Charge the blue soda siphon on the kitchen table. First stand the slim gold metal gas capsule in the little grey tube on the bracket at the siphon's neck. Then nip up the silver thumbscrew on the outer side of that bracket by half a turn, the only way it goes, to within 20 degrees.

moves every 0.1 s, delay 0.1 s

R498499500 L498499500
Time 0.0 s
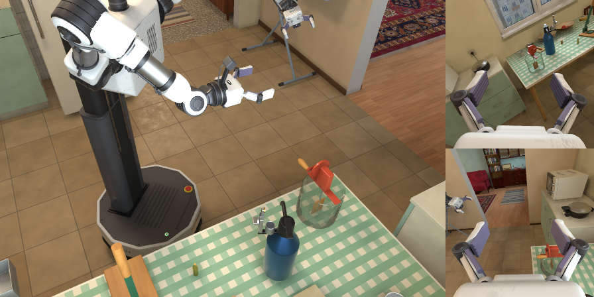C545 R528654466587507550549508413096e424595440 L577689601511507401409540492096e512632658

R498497500 L498496500
R498490500e504492501 L498489500e502492497
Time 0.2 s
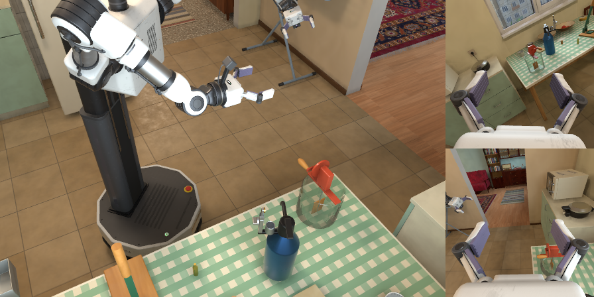C545 R528654467587507550549508413096e424595440 L577689601511507401409540492096e512632658

R498481499e504483501 L499481500e503484496
R498474499e503477502 L498475500e502478497
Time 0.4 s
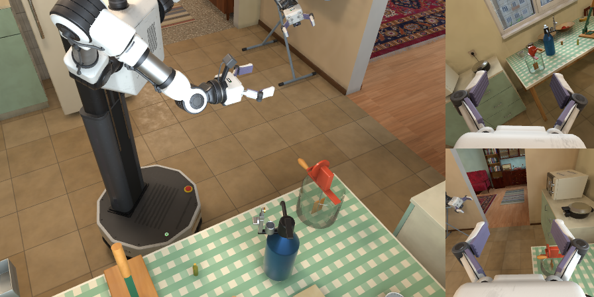C545 R528650467587507550549508413096e423591441 L577685601511507401409540492096e512628658

R498473499e502477502 L498473499e501477497
R498475500e503478502 L498474499e502478497
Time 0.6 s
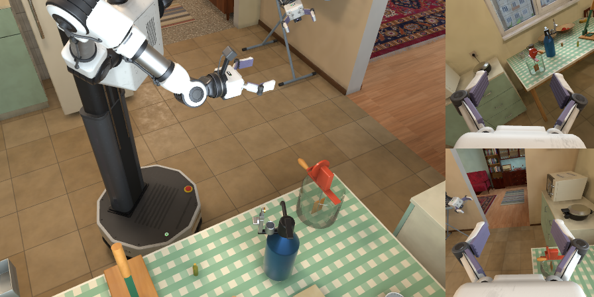C545 R528644466587507550549508413096e423586441 L577679601511507401409540492096e511623658

R499478500e504479502 L499477500e502480497
R499481500e506481501 L499481500e503482496
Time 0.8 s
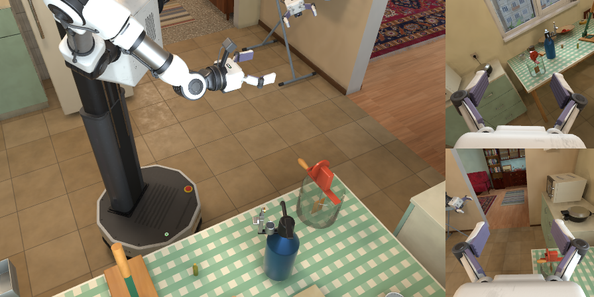C545 R528639467587507550549508413096e423581441 L577674601511507401409540492096e511618658

R499488500e508485499 L499488500e505487495
hold
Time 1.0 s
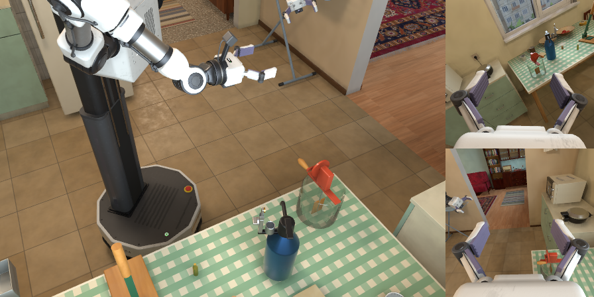C545 R528637467587507550549508413096e423579441 L577672601511507401409540492096e511617658

hold
hold
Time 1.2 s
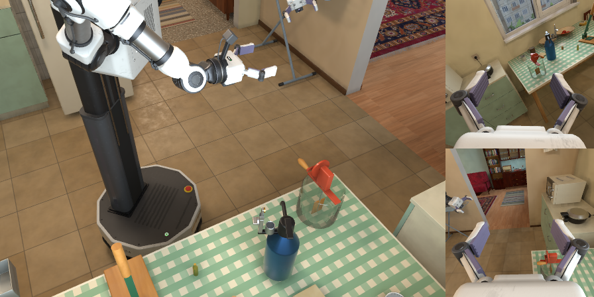C545 R528637467587507550549508413096e424577440 L577672601511507401409540492096e512615658

hold
hold
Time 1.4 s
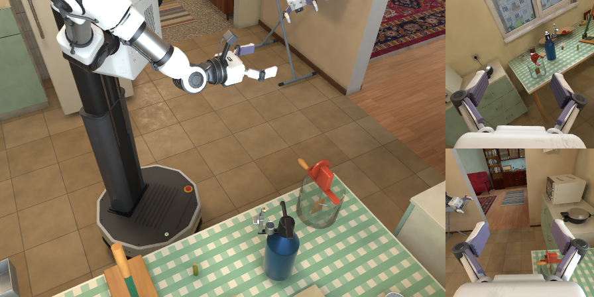C545 R528637467587507550549508413096e424577441 L578672601511507401409540492096e512615658

R494507494500502501500
R489517488500505502500
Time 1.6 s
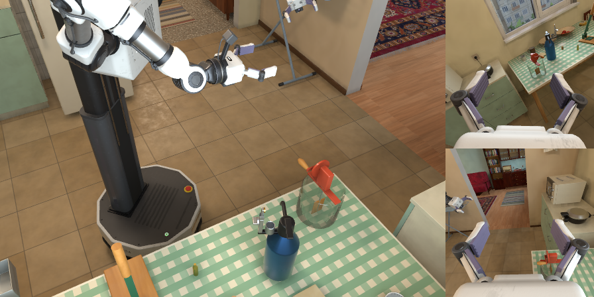C545 R528637466587507549549508413096e424577441 L577672601511507401409540492096e512615658

R483528482499508504500
R478537479499510505500
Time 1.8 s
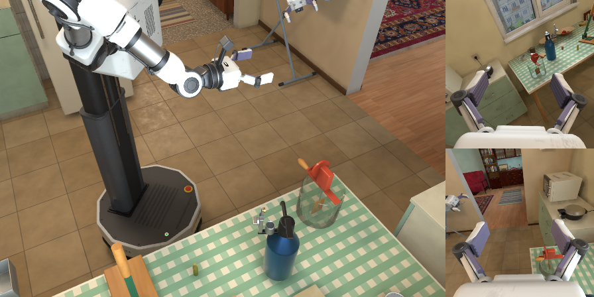C545 R524643463589510544543509410096e420581434 L578672602511507401409540492096e512615658

R475542479499509507500
R475545481499508508500
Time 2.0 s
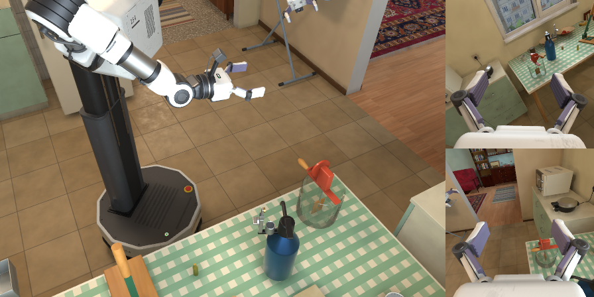C545 R519652458592514538536510407096e415588426 L577672601511507401409540492096e512615658

R477546482499508509500
R478547482500508509494
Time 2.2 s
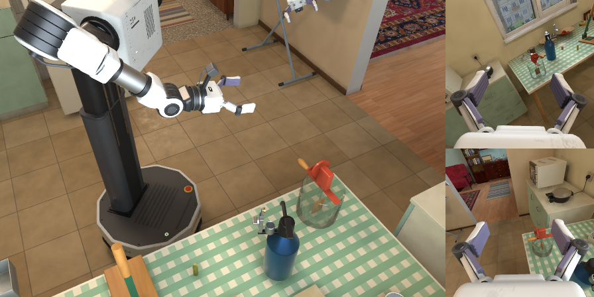C545 R516660455592518534532512406096e412592422 L577672601511507401409540492096e512615658

R480546483500507508500
R481548482500507508489
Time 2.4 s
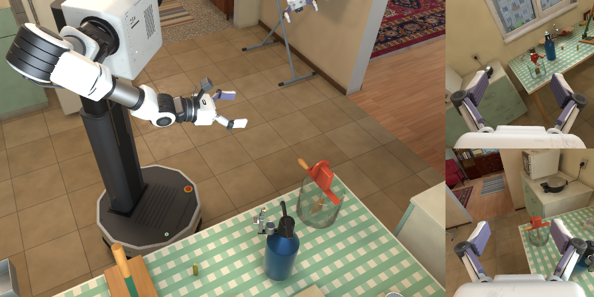C545 R510672450593525527525514404090e406606413 L577672601511507401409540492096e512615658

R482547482500507508500
R481547481500508508492
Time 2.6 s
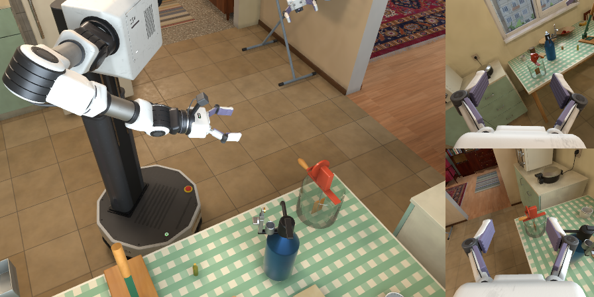C545 R508680447593528524521515403082e404610411 L577672601511507401409540492096e512615658

R480547481500508508500
R480546481500508508491
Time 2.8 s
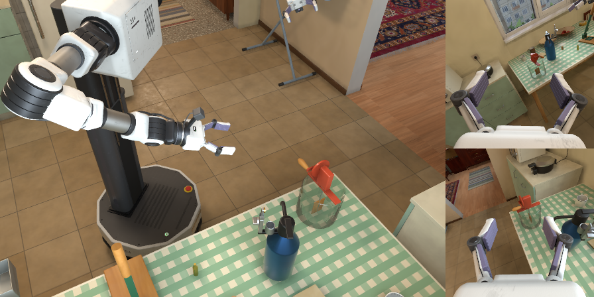C545 R504690443593533519514516402074e401618407 L577672601511507401409540492096e512615658

R479545481499508508500
R478545481499508509492
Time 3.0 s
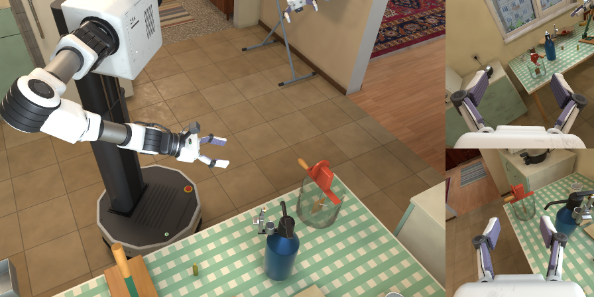C545 R499703438591539512506517402065e398628405 L577672601511507401409540492096e512615658

R476545481499509509500
R475544481499509509493
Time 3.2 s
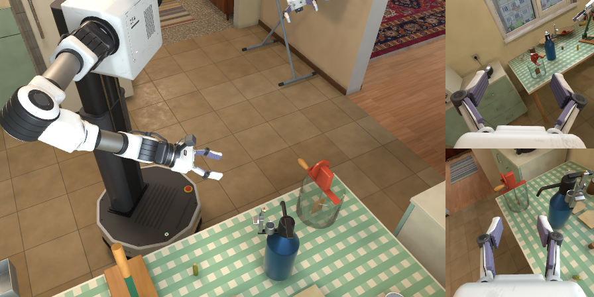C545 R494713434589544507499516401057e397633404 L577672601511507401409540492096e512615658

R474543480499509510500
R473542480498509510496
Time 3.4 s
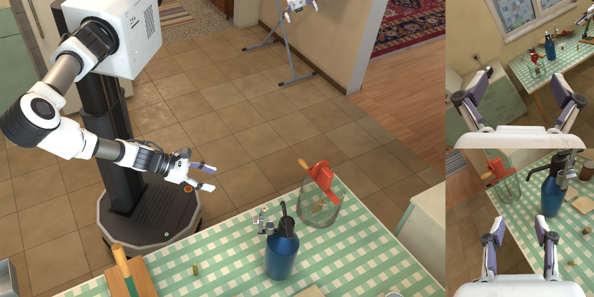C545 R489722430587550501492515402050e396636403 L577672601511507401409540492096e512615658

R472542479498510510500
R472541479498509511500
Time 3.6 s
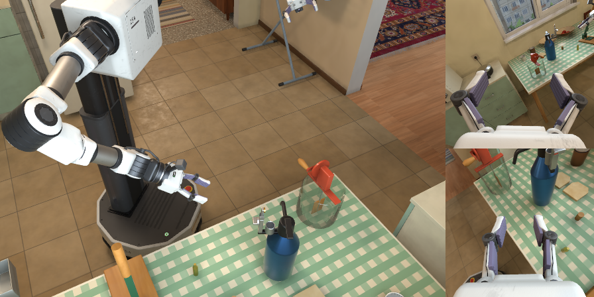C545 R485729427584554496486514402045e397638403 L577672601511507401409540492096e512615658

R472541478498509511500
R473540478498510511500
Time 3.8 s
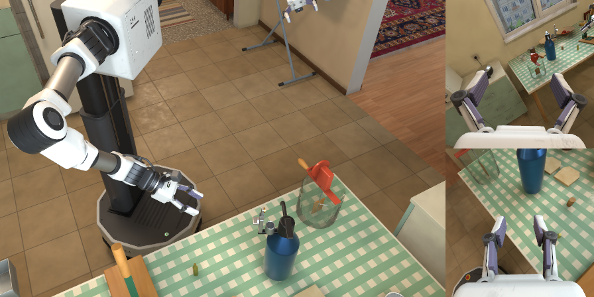C545 R479738422579560490479512403045e399640403 L577672601511507401409540492096e512615658

R473541477499510511500
R475540476499509511500
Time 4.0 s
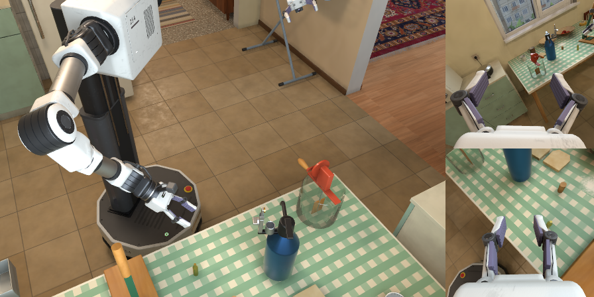C545 R473747417574566484472509404045e404641403 L577672601511507401409540492096e512615658

R478540476498509510500
R481538478498509509500
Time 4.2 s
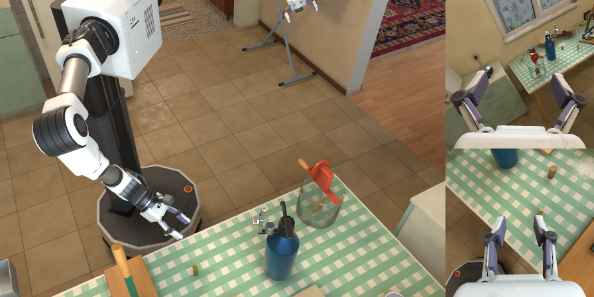C545 R468756412568571479465506406045e410643403 L577672601511507401409540492096e512615658

R487530484498507507500
R491520489499505505500
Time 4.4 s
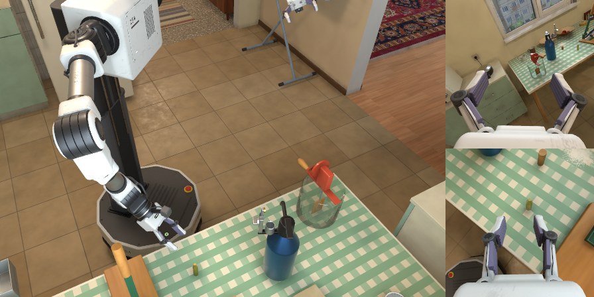C545 R464764407562574475460503409045e419646405 L577672601511507401409540492096e512615658

R496509495
R498502499
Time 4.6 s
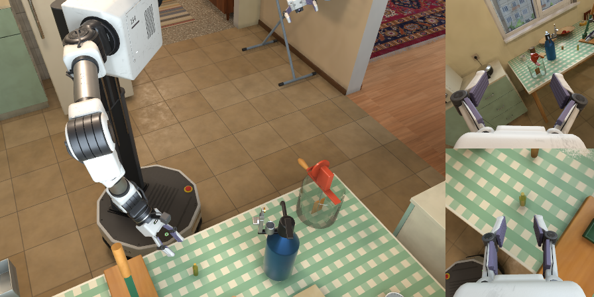C545 R462768405560576473457501410045e424649406 L578672601511507401409540492096e512615658

hold
hold
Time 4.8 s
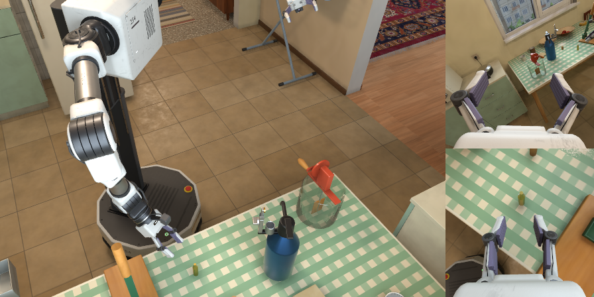C545 R462768405559576472457501410045e425650406 L577672601511507401409540492096e512615658

hold
hold
hold
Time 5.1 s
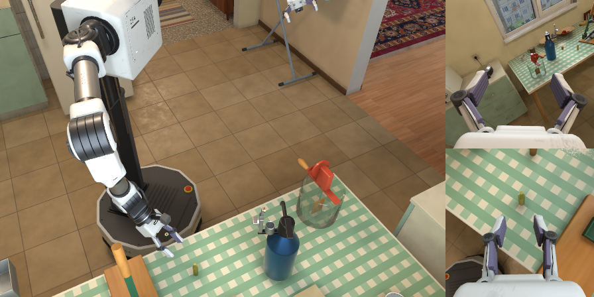C545 R462768405559576472457501410045e425650406 L577672601511507401409540492096e512615658

hold
hold
R505504496
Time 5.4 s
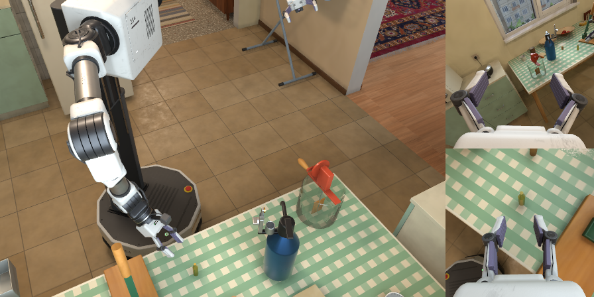C545 R462768405559576472457501410045e425650406 L577672601511507401409540492096e512615658

R513510491
R522518487499501501500
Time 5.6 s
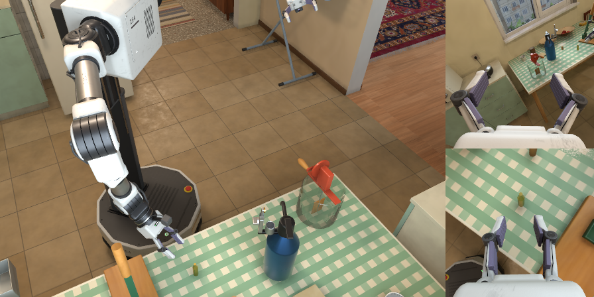C545 R464769404559576472457501410045e427650407 L577672601511507401409540492096e512615658

R527523485499501501491
R527523487
